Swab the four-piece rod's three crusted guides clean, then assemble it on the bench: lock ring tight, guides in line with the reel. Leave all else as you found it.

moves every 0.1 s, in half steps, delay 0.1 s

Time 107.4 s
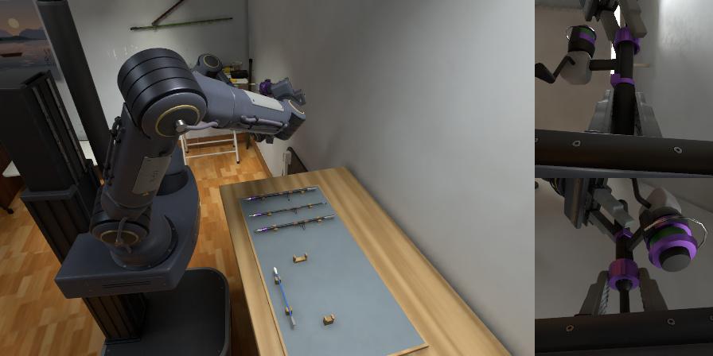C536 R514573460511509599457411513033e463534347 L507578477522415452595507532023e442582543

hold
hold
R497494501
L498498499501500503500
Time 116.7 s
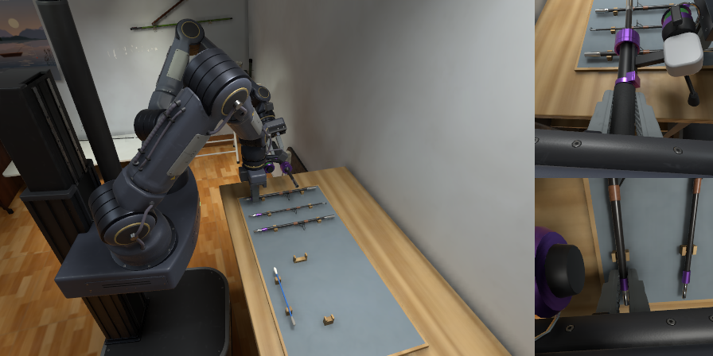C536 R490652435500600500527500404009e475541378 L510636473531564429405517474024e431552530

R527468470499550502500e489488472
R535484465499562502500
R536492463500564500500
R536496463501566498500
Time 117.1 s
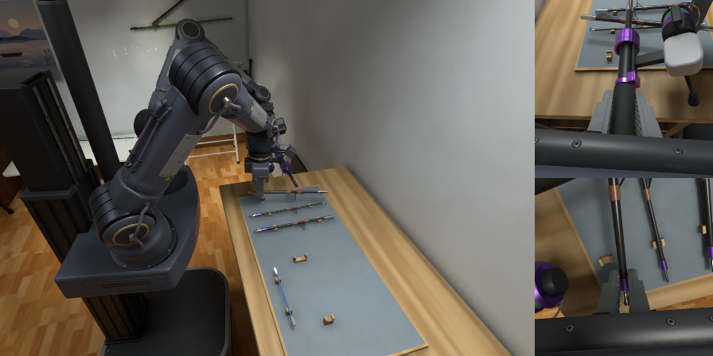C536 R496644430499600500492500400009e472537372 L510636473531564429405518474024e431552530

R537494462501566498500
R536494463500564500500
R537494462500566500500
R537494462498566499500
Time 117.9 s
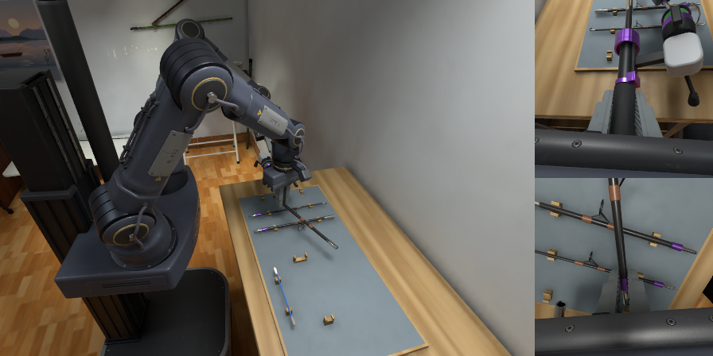C536 R513641415495600498414495448009e473538371 L510636473531564429405518474024e431552530

R561476492483538536500
R543478510486526531500
R521486524492514521500
R505492519497506510500
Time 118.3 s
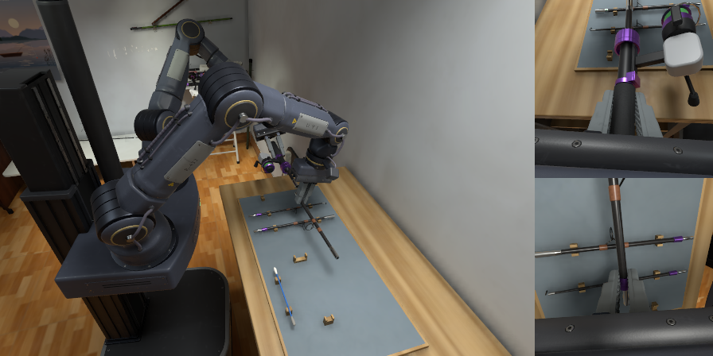C536 R523637415472596492409471471009e483547377 L510636473531564429405518474024e431552530

hold
hold
hold
R498500503501500498500
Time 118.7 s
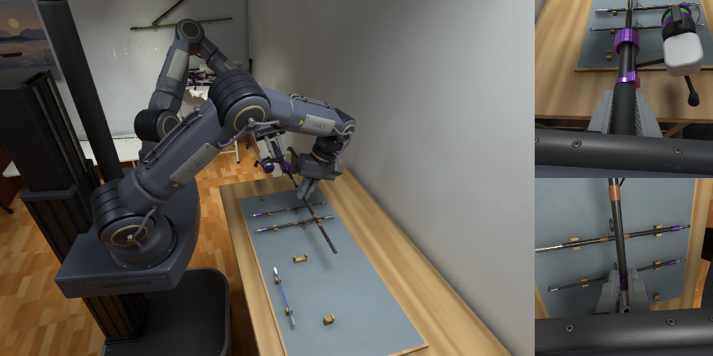C536 R524636417468594492409467474009e485550379 L510636473531564429405518474024e431552530

R497500510501502498500
R496498511
R496498507501500498500
R494500506
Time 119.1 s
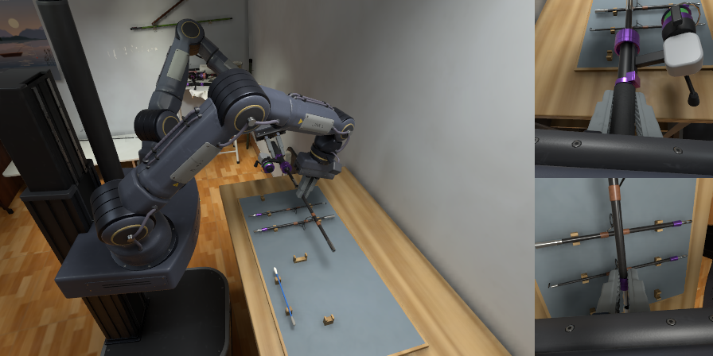C536 R524636420469595492409468475009e484550380 L510636473531564429405518474024e431552530

R495500509
R496498511
R493498515
R492498516
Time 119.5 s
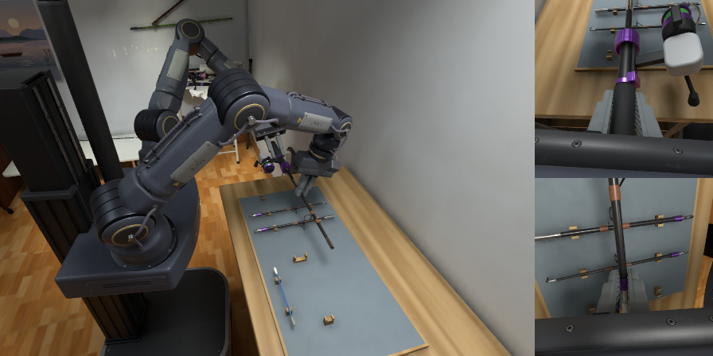C536 R523636422469595493409468475009e484550382 L510636473531564429405518474024e431552530

R492498516
R495498509
hold
hold
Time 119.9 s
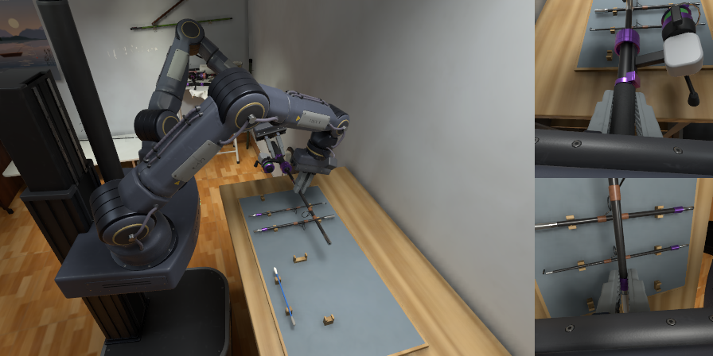C536 R522636424469595493409468475009e484550383 L510636473531564429405518474024e431552530

R493498519502500501500
R489498538503502502500
R486498547506502501500
R482496550511502502500
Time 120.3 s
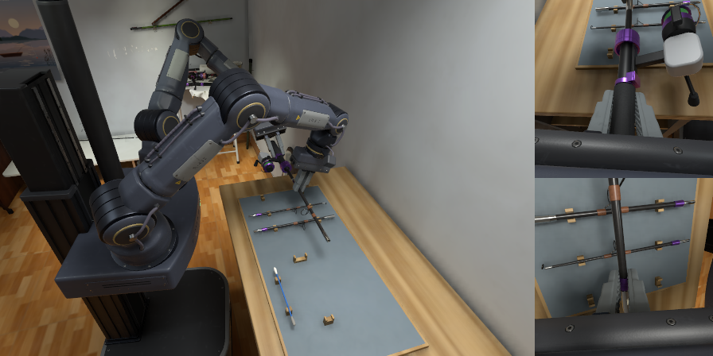C536 R522637428469595492408468476009e484551386 L510636475531564430405518474024e430551530

R482496543 L499496478497500501500
hold
hold
R486494527
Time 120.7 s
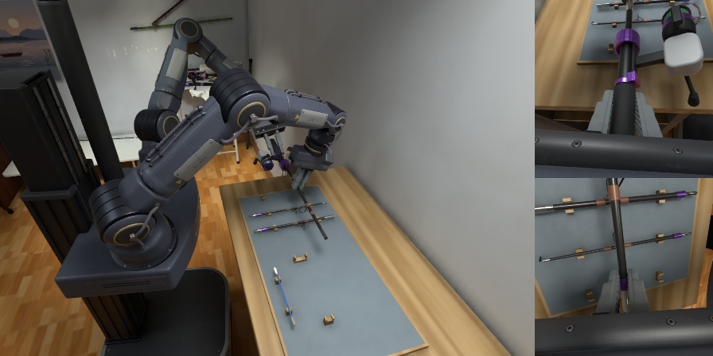C536 R521637430469595493408468476009e484551386 L509636477531565430405518474024e429551530

R490494513506500501500
R496494495
R500496481503498502500
R503498476500498500500
R502498480500500500500
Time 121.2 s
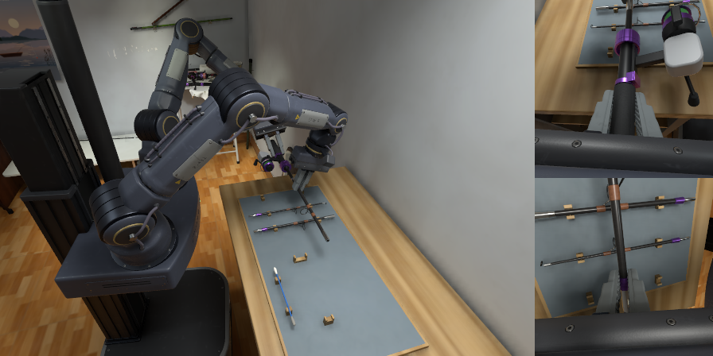C536 R522636427469595493409468475009e484550385 L510636474531564430405517474024e430551530

R502498485
hold
hold
hold
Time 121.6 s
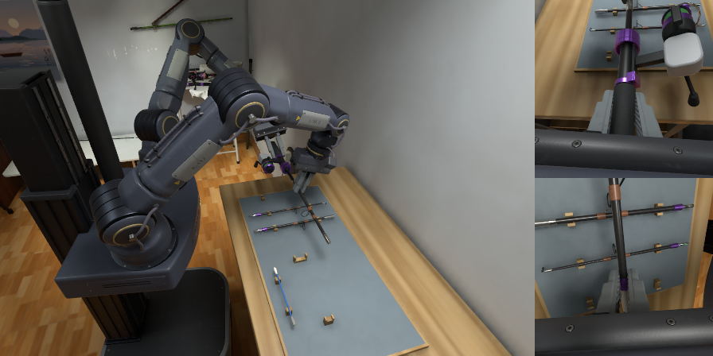C536 R522636425469595493409468475009e484550384 L510636472531564429405517474024e431551530

R499500497
R499500502500500500519
hold
R498498499
hold
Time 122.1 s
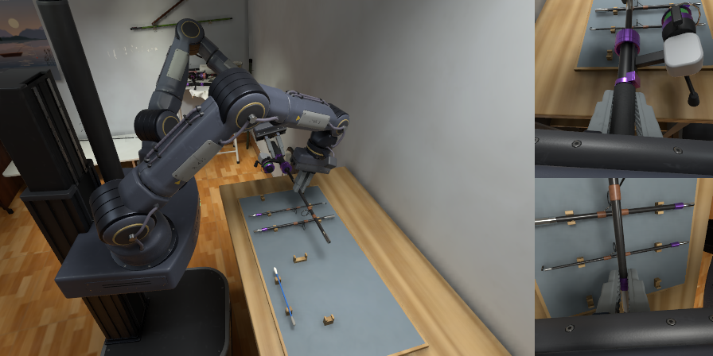C536 R522636426469595493409468474019e484550384 L510636473531564430405517474024e431551530

hold
hold
R498494499
R501468498
R495442497
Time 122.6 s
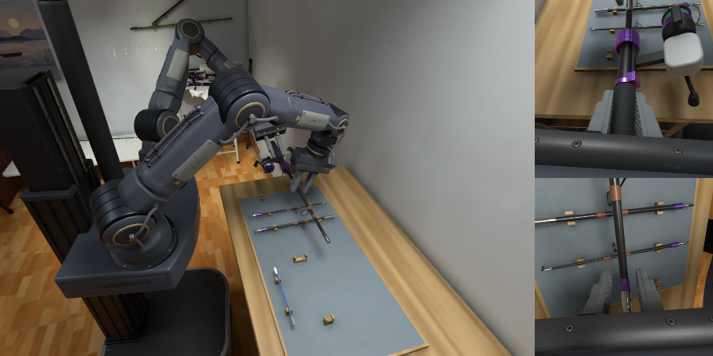C536 R522635426468595493409468475028e484550384 L510636473531564429405517474024e431552530

R459442487
R419460475501496498500 L496496502
R409484464505478496500e447446448 L491496527
R422500458508458495500 L483498560
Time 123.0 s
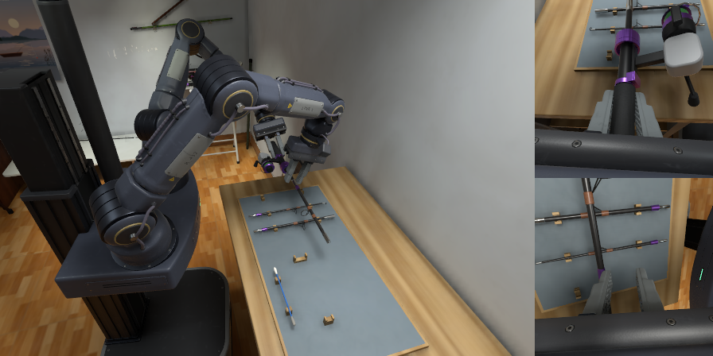C536 R512626423470595493409469472028e474539376 L509636473531564429405517474024e430551530

R454510461510442495500 L475500588
R477512465511434493500 L469500607e459510518
R489514468514432492500 L466498615498500499500
R491514469514434492500 L466498610
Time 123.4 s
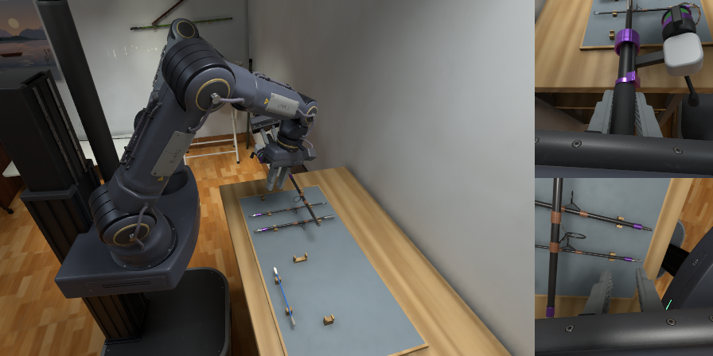C536 R503628415478597489427476435028e469535368 L504636493531564429405517474024e422553533

R489514468514434492500 L471498599
R489512468512434491500 L476500574
R491512469512434491500 L487500541
R490512471514434492500
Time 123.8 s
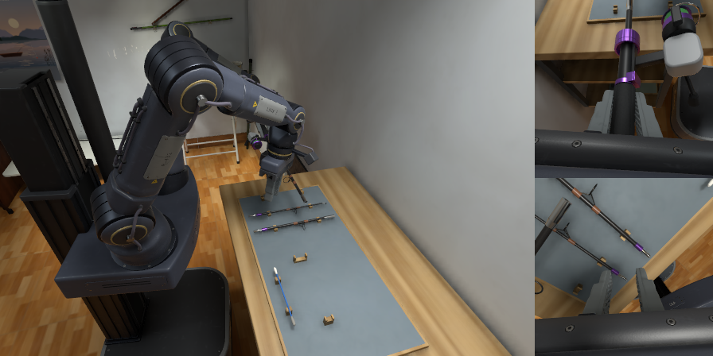C536 R502631409490599491466488407028e465533360 L499637512531563429405518474024e419555535

R490512471514434492500
R489510472511436493500
R490510478511444493500
R492508481509456493500 L498496499
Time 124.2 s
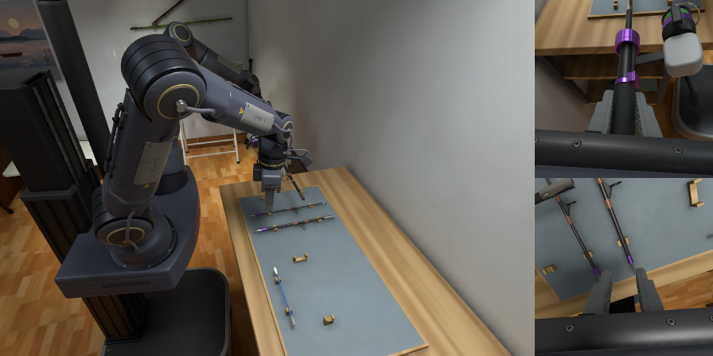C536 R500633404498600497510497401028e460532353 L499637512531563429405518474024e419555535

R494504487505472496500
hold
hold
hold
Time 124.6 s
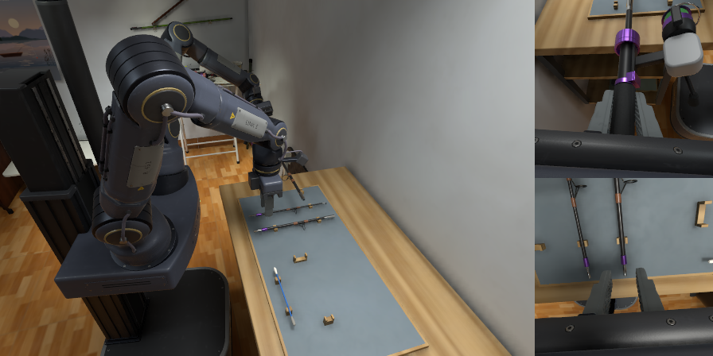C536 R499634402500600500527500404028e459531351 L499637512531563429405518474024e419555535

R498526499
R498552499
R498572499
R498570499502500501500e549526515
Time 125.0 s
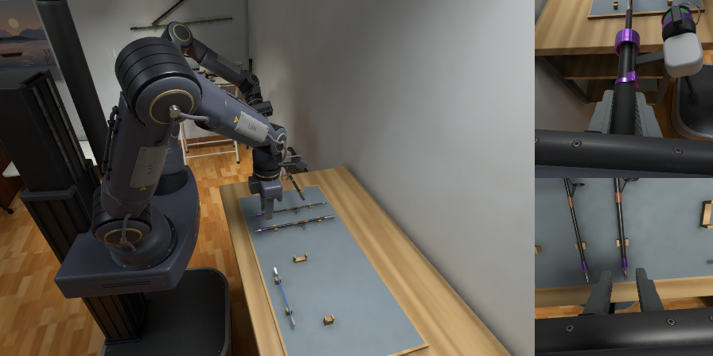C536 R499640402500600500527500404028e462533352 L499637512531563429405518474024e419555535

R498562499e546526513
R499546497
R498526496
hold
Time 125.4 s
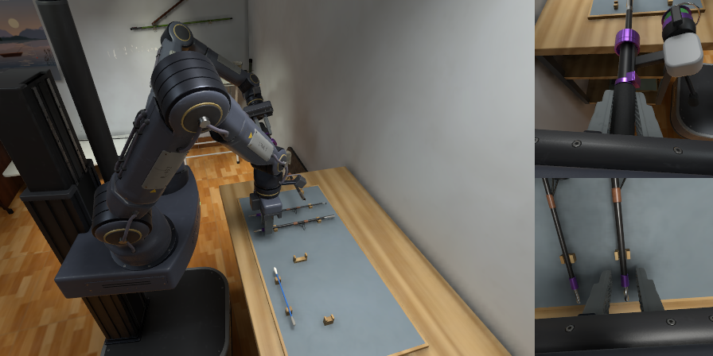C536 R499653402499600500527500404028e471537355 L499637512531563429405518474024e419555535

hold
R498498499500502500472
hold
R498498499500500500500
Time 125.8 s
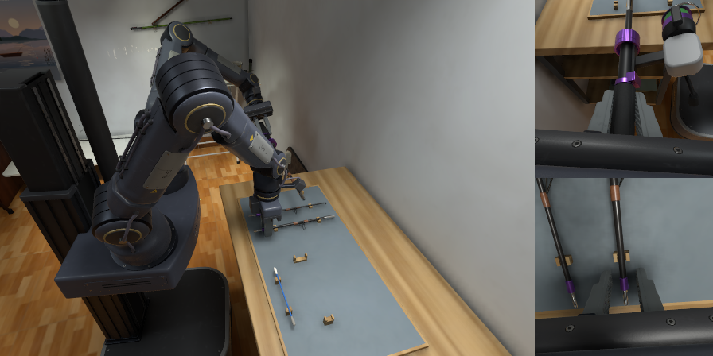C536 R499654402500600500526500403028e471538356 L499637512531563429405518474024e419555535

hold
hold
hold
hold
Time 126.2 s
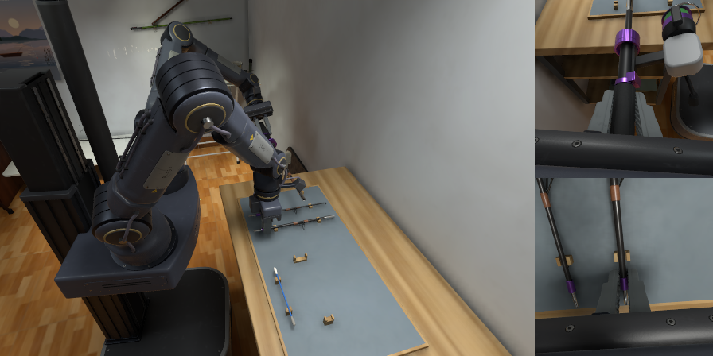C536 R499654402499600500526500404008e471538356 L499637512531563429405518474024e419555535

hold
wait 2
R501470498500502500500
R504444498500506500500
R513446494500528500500
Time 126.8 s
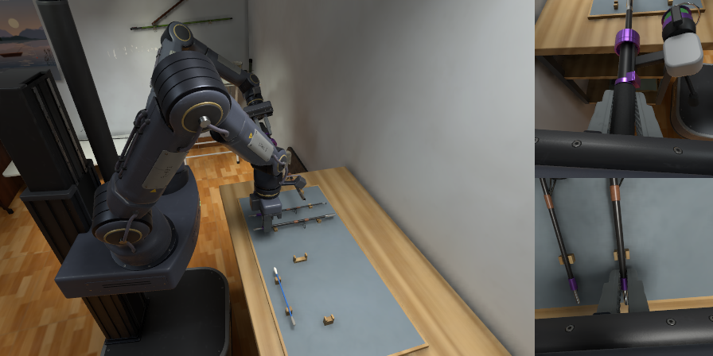C536 R499648402500600500524500403008e468536354 L499637512531563429405518474024e419555535

R521470489500550500500
R529486490500562500500
R529492490500566500500
R529496490500566500500
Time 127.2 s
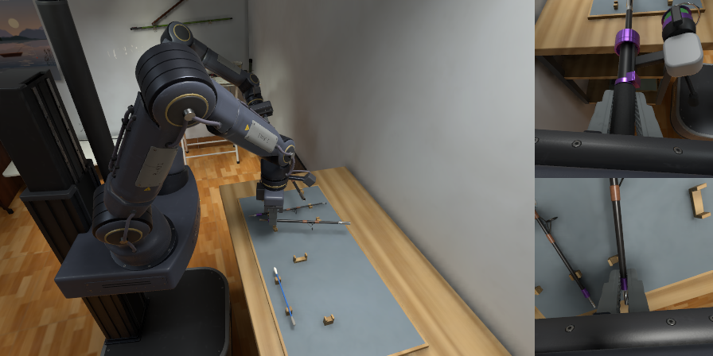C536 R505644400499600500484500401008e466534355 L499637512531563429405518474024e419555535

R531496488498566499500
R531496488498564499500
R531494488501566498500
R529494490500564500500
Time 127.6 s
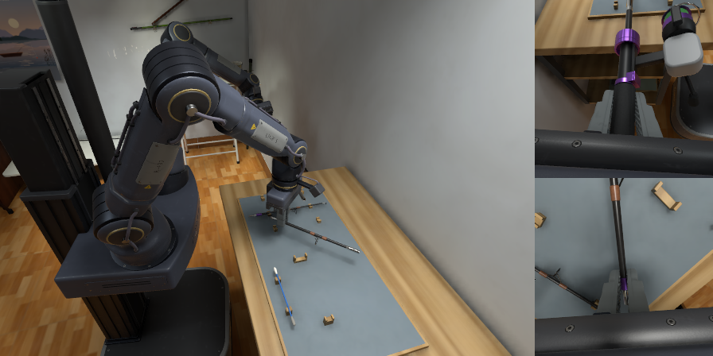C536 R511643398500600500440500420008e467534358 L499637512531563429405518474024e419555535

R531492491499564502500
R541488494494562510500e532518521
R549484499489558522500
R557480506484550535500
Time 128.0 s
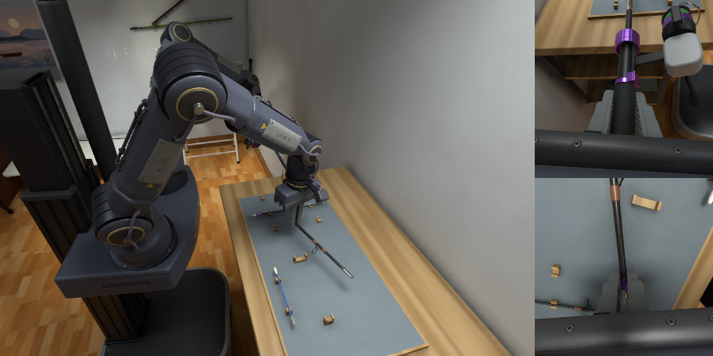C536 R518641397494600498414494449008e469535360 L499636512531563429405518474024e419554535

R553476513484538539500
R537478524488524532500
R518486532492514521500
R504492524495506509500
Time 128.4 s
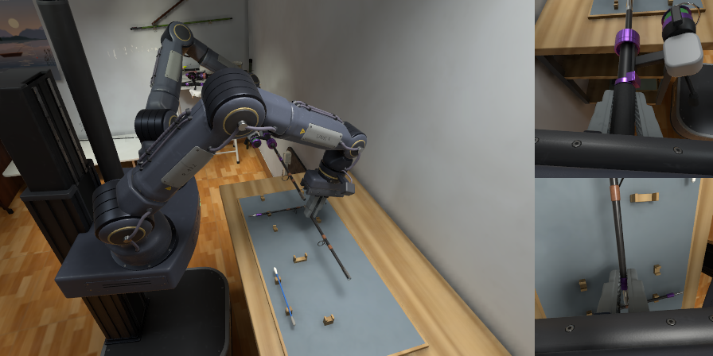C536 R528637402468594492409467474008e485548372 L499637512531563429405518474024e419554535

hold
hold
hold
R497500501503500499500
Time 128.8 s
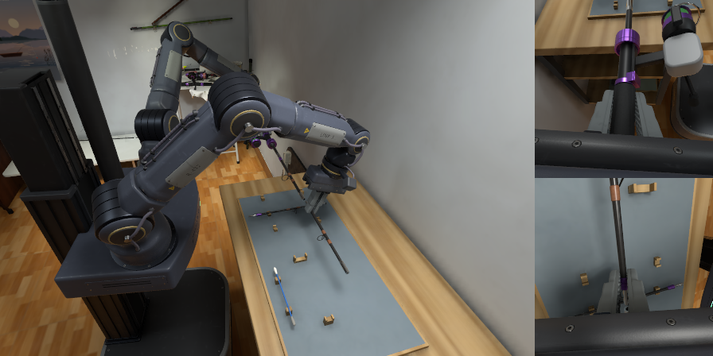C536 R528637403467594491409466475008e485549374 L499637512531563429405518474024e419554535

R494502506504498498500
R494502506
R495500504
R497498505
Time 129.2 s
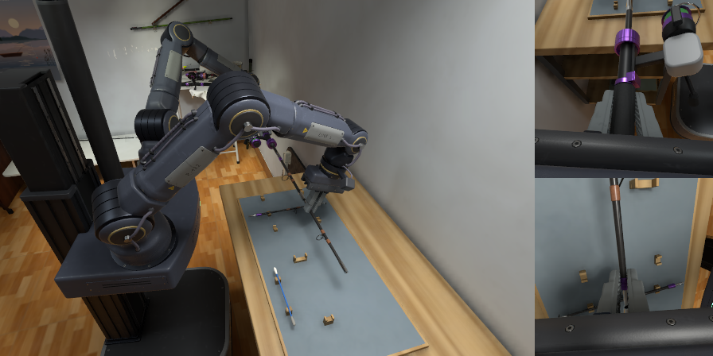C536 R528637405468594493409467474008e485549373 L499637512531563429405518474024e419554535

R495498509
R495498513
R493498515
R493498515
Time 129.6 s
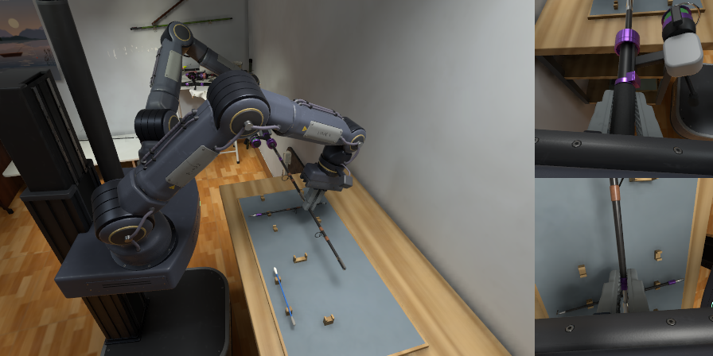C536 R527637408468594493409467474008e485549375 L499637512531563429405518474024e419554535

R493500515
R495500509
hold
hold
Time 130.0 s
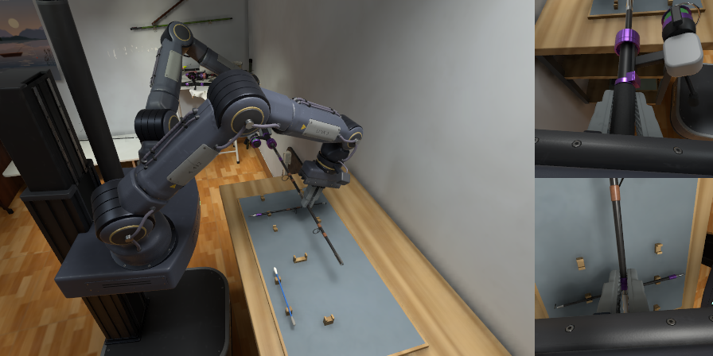C536 R526637410468594493409467474008e485549376 L499637512531563429405518474024e419554535

hold
R493498519502502501500
R486498538503502502500
R484498546506502501500
R483496548511502502500
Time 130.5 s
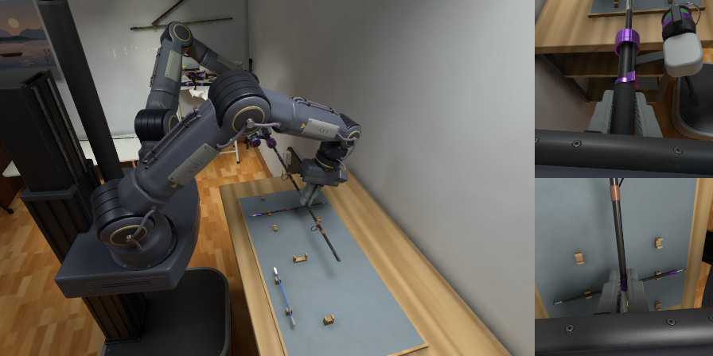C536 R525637414467594493409467475008e485549378 L498637515531564430405518474024e419555535

R485496540
R488496535
hold
R489494526
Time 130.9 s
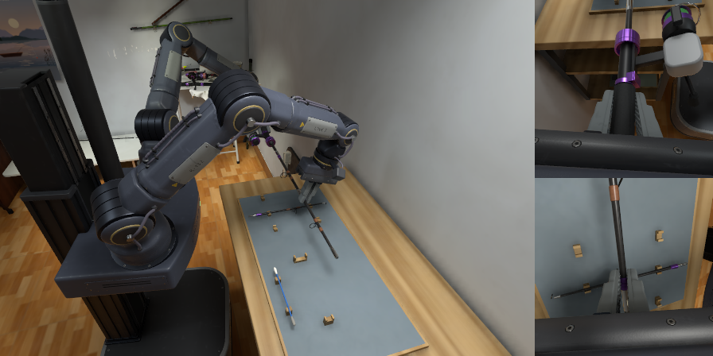C536 R525637415467594493409467475008e485550379 L498636516531564430405518474024e418555535

R491494511506500501500
R497496493504500500500
R502496480503498499500
R505496475
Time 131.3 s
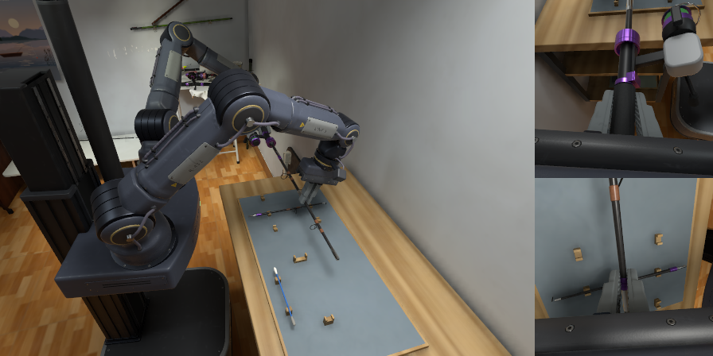C536 R526637412468594493409467475008e485549378 L499636514531564429405518474024e419554535

R502498480
R501500487500500500500
hold
hold
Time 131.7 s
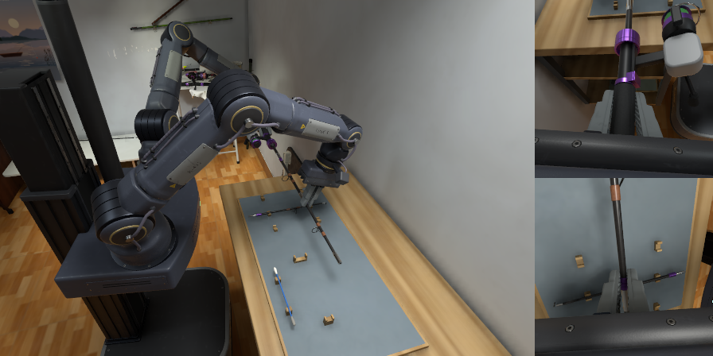C536 R526637411468594493409467474008e485549376 L499637512531563429405518474024e419554535

hold
R499498497
R497498501500500500520
R497500501
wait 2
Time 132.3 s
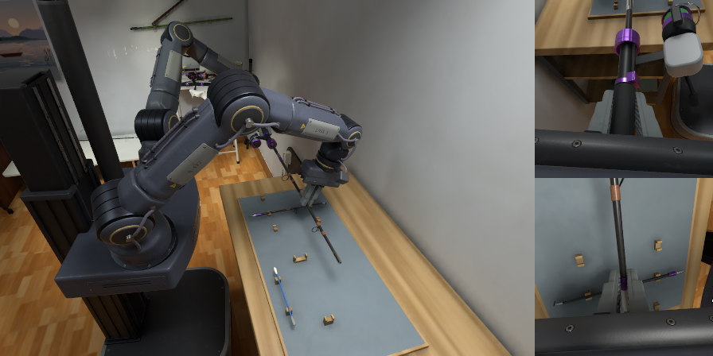C536 R526637411467594493409467474008e485549377 L499637512531563429405518474024e419554535

hold
hold
R498492499
R500466500
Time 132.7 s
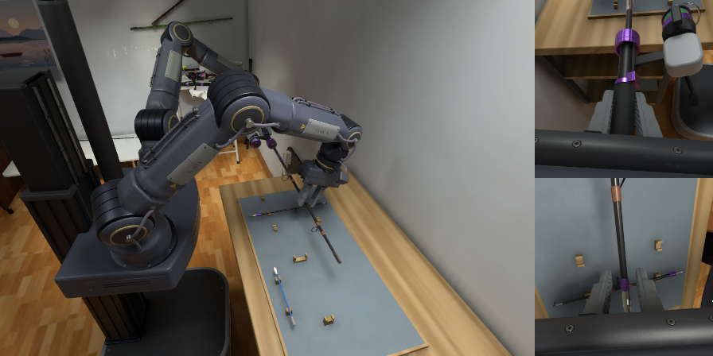C536 R526637411467594493409467474028e485549377 L499637512531563429405518474024e419554535

R495442497
R459444487e466464475
R420460478500496500500e447448459 L496498502
R406482478504478498500 L491496527
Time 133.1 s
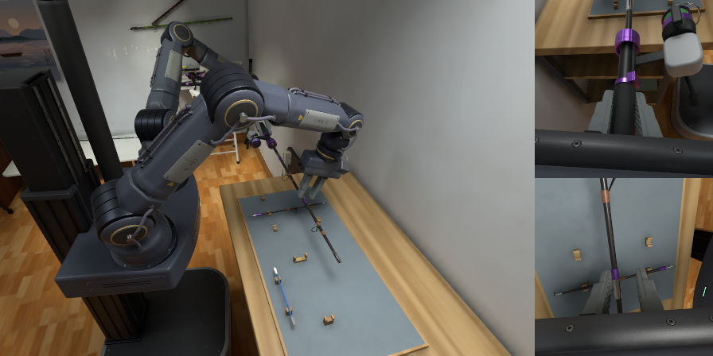C536 R521628410468594493409467474028e477541372 L499637512531563429405518474024e419555535

R416500489509456493500 L482496557
R442510500511442493500 L475498588497500501500
R464512509514436492500 L470498605e491538527
R477512512514434492500 L466500615e491546530
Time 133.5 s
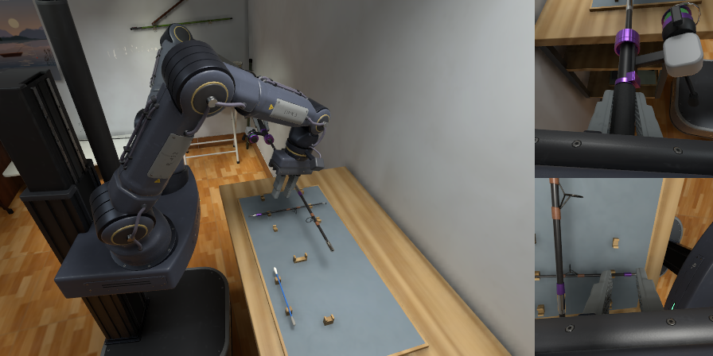C536 R507627408474596490418472450028e470536367 L496636523531563429405517474024e418557537

R478512513514434492500 L467498613
R477512514514434492500 L472498597498498499500
R477512514514434492500 L479496574
R476512513515432490500 L486498543
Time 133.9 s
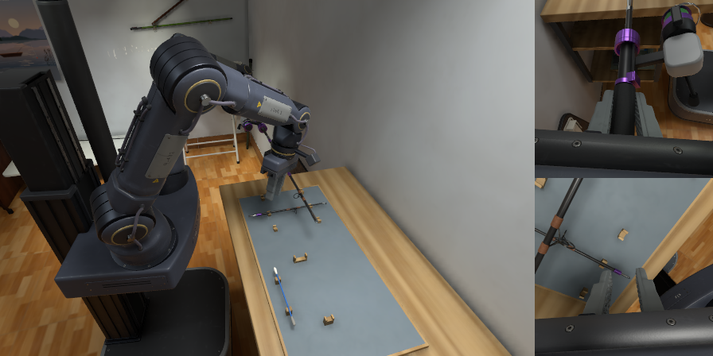C536 R502631412485598490455484412028e467534364 L489637548531562428405517474024e418568543

R477512514515432490500
R477512514512436491500
R477512514512438491500
R480510514511444493500
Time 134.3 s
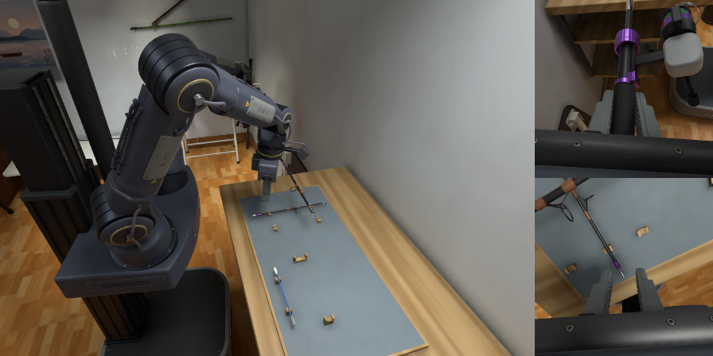C536 R497633415496600495500495400028e464533361 L488637552531563429405517474024e418569544

R484508511510454495500
R490504505507474497500
hold
hold
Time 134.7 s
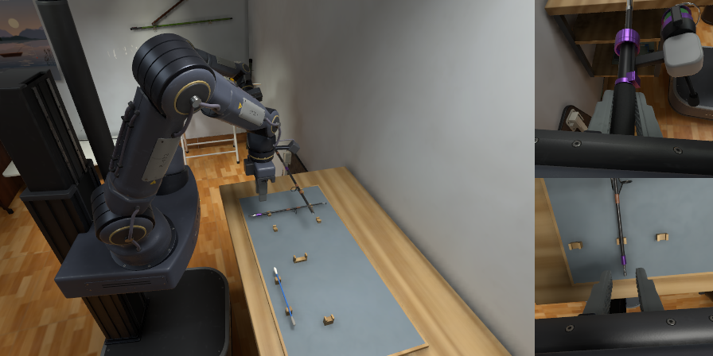C536 R495635417500600500527501404028e464532359 L488637552531563429405517474024e418569544

hold
R498524499
R498552499
R498570499e542524523
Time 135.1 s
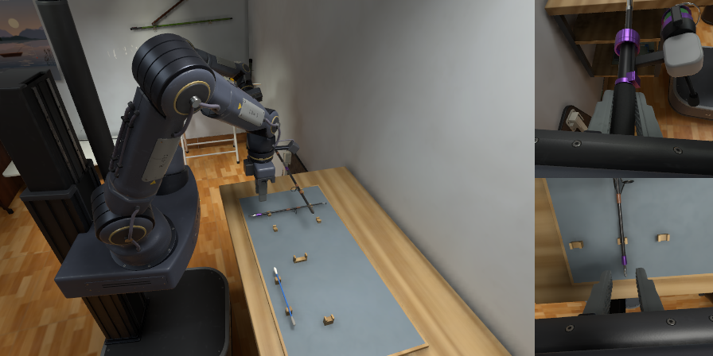C536 R495638417500600500527501404028e467534361 L488637552531563429405518474024e418569544

R498570499
R498562496
R498546496
R498524499
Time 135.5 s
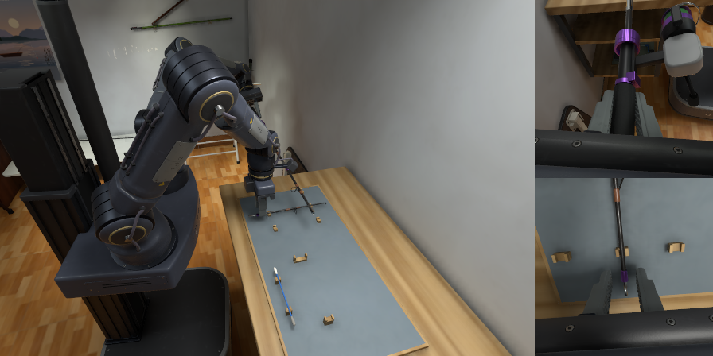C536 R495652417499600500527500404028e474538366 L488637552531563429405517474024e418568544

hold
hold
R499498497500502500472
hold
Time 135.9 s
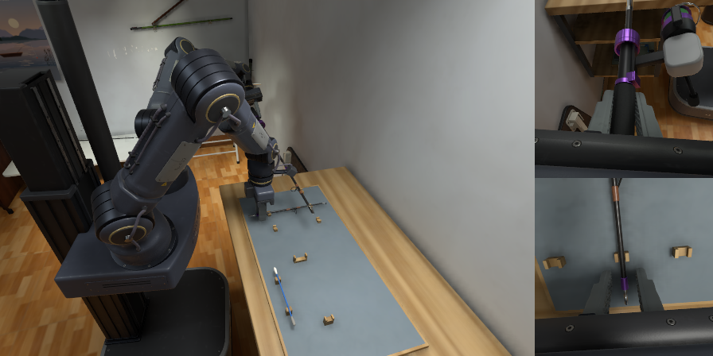C536 R495654417500600500526500403028e474539367 L488637552531563429405517474024e418568544

hold
hold
hold
hold
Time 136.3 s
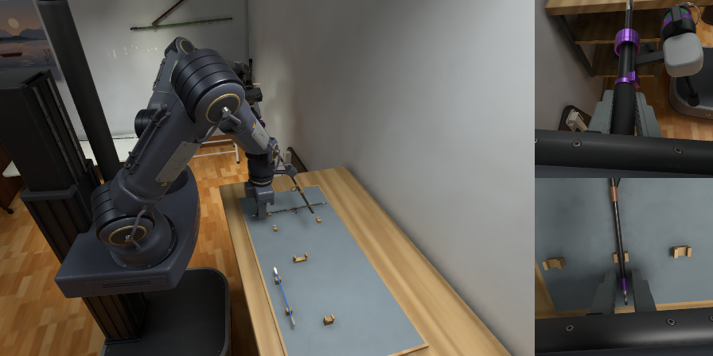C536 R495654417499600500526500403011e474539367 L488637552531563429405517474024e418568544

hold
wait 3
R499470497
R501444494501506498500
R516446477501528498500
